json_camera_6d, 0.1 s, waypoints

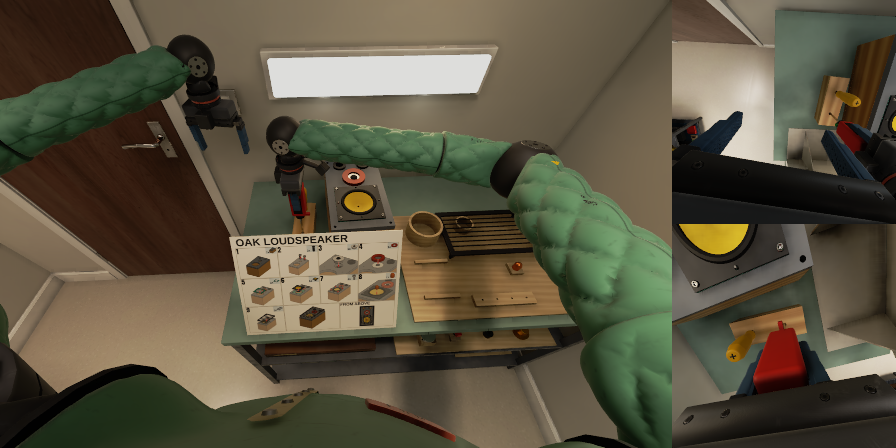R -111 -69 766, 2 62 78, -1 78 -62, 42. L -300 -208 712, 0 63 78, 99 10 -8, 110. Base. Camera 780, 0 -63 -78
{"right": {"position": [-0.111, -0.069, 0.766], "rotation": [1.000, 0.002, -0.022, -0.015, 0.781, -0.624], "gripper": 0.042}, "left": {"position": [-0.300, -0.208, 0.712], "rotation": [0.130, -0.770, 0.624, 0.991, 0.102, -0.081], "gripper": 0.110}, "base": [0.000, 0.000, 0.000]}

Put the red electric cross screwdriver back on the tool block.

{"right": {"position": [-0.111, -0.064, 0.772], "rotation": [1.000, 0.004, -0.026, -0.019, 0.785, -0.620], "gripper": 0.031}, "left": {"position": [-0.300, -0.207, 0.711], "rotation": [0.130, -0.771, 0.623, 0.991, 0.103, -0.080], "gripper": 0.110}, "base": [0.000, 0.000, 0.000]}
